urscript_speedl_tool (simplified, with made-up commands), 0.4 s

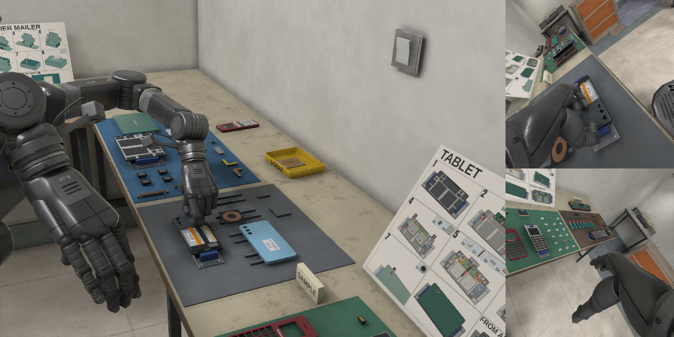R -184 394 537, 0 100 0, 82 0 -58, 96, tips 15 -12 123, 21 106 124, 4 106 125, -13 107 122, -28 104 102. L -130 621 1054, -8 100 -5, -36 2 93, 19, tips 17 -23 106, 17 -70 107, 6 -44 74, -10 -40 66, -21 -39 60. Base. Camera 647, 1 42 91, 100 -2 0

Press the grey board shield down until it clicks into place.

right: speedl(in_tool([0.000, 0.000, 0.000, 0.00, 0.00, 0.00]), a=5)
right: rq_move(0)
right: set_thumb([0.000, 0.000, 0.000])
right: set_index([0.000, 0.000, 0.000])
right: set_middle([0.000, 0.000, 0.000])
right: set_ring([0.000, 0.000, 0.000])
right: set_little([0.000, 0.000, 0.000])
left: speedl(in_tool([0.000, 0.001, 0.005, 0.01, 0.00, -0.08]), a=5)
left: rq_move(205)
left: set_thumb([0.000, 0.000, 0.000])
left: set_index([0.000, 0.000, 0.000])
left: set_middle([0.000, 0.000, 0.000])
left: set_ring([0.000, 0.000, 0.000])
left: set_little([0.000, 0.000, 0.000])
set_base([0.000, 0.000, 0.000])
